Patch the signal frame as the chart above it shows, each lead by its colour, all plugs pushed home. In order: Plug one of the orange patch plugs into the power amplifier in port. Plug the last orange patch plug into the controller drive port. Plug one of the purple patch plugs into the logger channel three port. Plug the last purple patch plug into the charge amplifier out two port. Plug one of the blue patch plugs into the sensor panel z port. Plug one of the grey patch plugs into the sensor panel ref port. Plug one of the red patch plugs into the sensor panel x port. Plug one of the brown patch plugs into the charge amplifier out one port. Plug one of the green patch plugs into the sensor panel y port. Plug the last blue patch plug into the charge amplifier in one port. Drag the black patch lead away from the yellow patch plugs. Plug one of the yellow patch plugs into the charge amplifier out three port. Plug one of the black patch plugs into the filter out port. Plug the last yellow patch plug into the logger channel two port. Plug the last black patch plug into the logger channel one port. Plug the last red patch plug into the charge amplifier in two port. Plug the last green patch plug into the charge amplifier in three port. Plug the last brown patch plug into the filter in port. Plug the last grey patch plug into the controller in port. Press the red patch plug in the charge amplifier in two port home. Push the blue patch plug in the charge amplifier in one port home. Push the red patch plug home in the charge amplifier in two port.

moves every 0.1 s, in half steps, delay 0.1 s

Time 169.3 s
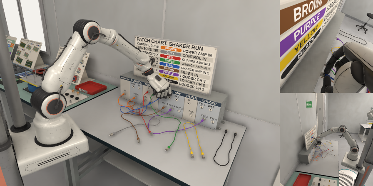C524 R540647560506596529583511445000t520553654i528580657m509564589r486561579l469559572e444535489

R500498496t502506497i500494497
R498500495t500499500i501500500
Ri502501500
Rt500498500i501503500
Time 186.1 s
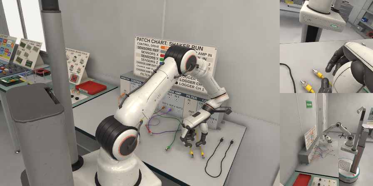C524 R572670457500596471402494480007t525546655i525588657m509562605r486557594l470556585e541549435

R487532485
R496526496
R499520497
R499512497
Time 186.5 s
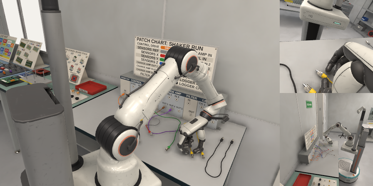C524 R571677456500596471402494480007t525546655i525588657m509562605r486557594l470556585e542551436

R499504497
R498504499
hold
hold
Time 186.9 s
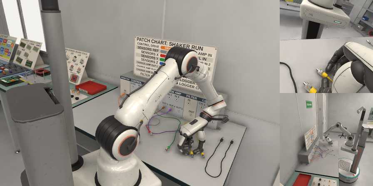C524 R571677456501596471402495480006t525547654i525588657m509562605r486557594l470556585e542551436

hold
R497502496i500499499
R497500496t499504499i500495498m500500497r500501498l500500498
Rt500509497i501490496m500499495r500500496l500500496
Rt501515494i502486493r500500496l501500496
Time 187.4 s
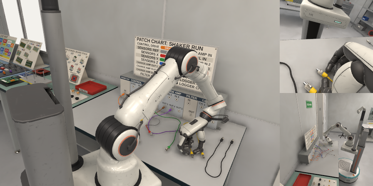C524 R571677456501596471402495480001t525550653i526583655m509561602r486557592l470556583e542551436

Rt502514494i503486493m500500495r500500496l501501496
R500496500t501510496i502490496m500500495r500500496l501501496
R500494500t501511496i502489496r500501496
R499490497t501513495i502488495m500500496r500501496l500501497
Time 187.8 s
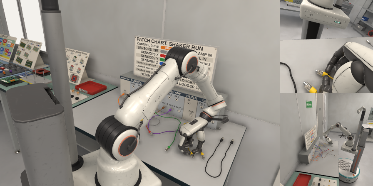C524 R571677456500596471402494480000t525553653i526581655m509561596r486557587l470557578e542551436

R499484497t501514494i502486494m500500496r500501496l500501497
R498480499500504500500t502515493i502485493m500500496r500501496l500501497
R494476504501520498500t502515493m500501497r500501496l500501497
R489474508503538499500
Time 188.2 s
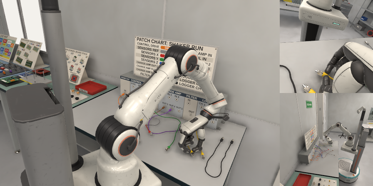C524 R570673456499596471401495487000t524553654i526580656m509561592r486558582l469558574e541549434

R487468513503554499500t502516492m500502498r499502498l500501498
R485464517504564502500
R486460520504566506500
R485458522505566509500i503485491m500501499r500502499
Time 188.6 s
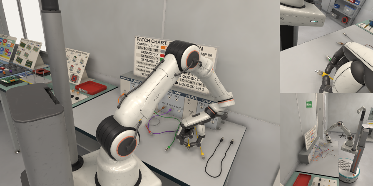C524 R567667460489596475403495524000t524553654i526580656m509563590r486560580l469559573e541544428

R488458525505566512500
R490456529507566512500
R492458534508566515500
R492458538510564516500
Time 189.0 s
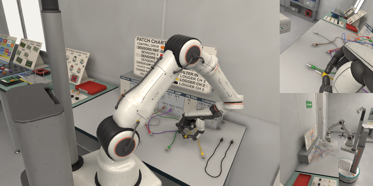C524 R563657467472595488427487567000t524553654i526580656m509564589r486561579l469559572e539538419

R493460546512564517500
R495462551513564518500
R497464556513564515500
R498466564512566512500
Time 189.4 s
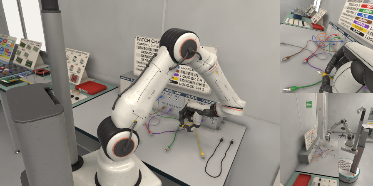C524 R562648481459590514474474593000t524553654i526580656m509564589r486561579l469559572e532530411

R500468567509566509500
R503472566505564507500
R502476563502564505500
R501482556496564504500
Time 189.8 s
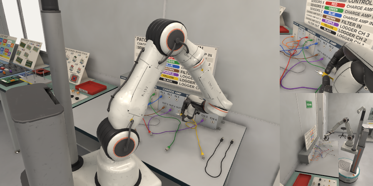C524 R562642496464587534517471594000t524553654i526580656m509564589r486561579l469559572e523525409

R497488547492562507500
R493496541488558512500
R488508532486556515500
R487516527485556517500
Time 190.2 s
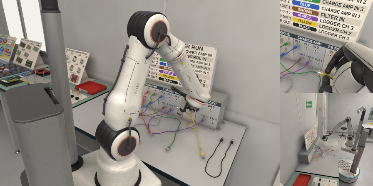C524 R562642508473588540563484576000t524553654i526580656m509564589r486561579l469559572e507520407

R482524522483556521500
R483528521483554521500
R486522515486542515500
R491512509491526509500
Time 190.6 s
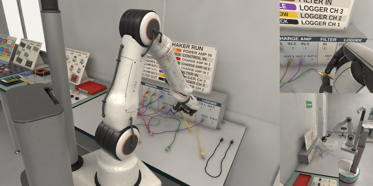C524 R559648512475588540588503548000t524553654i526581656m509564589r486561579l469559572e502519410

R495506506495518506500
R493508505495516506500
R495508506495516506500
R496508507496516504500
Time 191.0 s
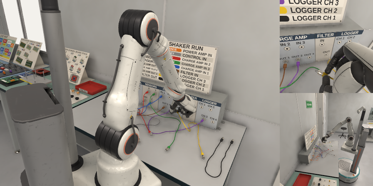C524 R558650514476589540593510535000t524553654i526580656m509564589r486561579l469559572e502520412

R496510509495522506500
R489520517493540510500
R487530522490554511500
R488534530489562508500
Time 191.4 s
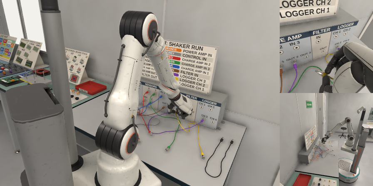C524 R557654517479589541598517513000t524553654i526581656m509564589r486561579l469559572e502521416

R488536532490564506500
R488538532491564500500
R491538531492562494500
R494534530496554489500
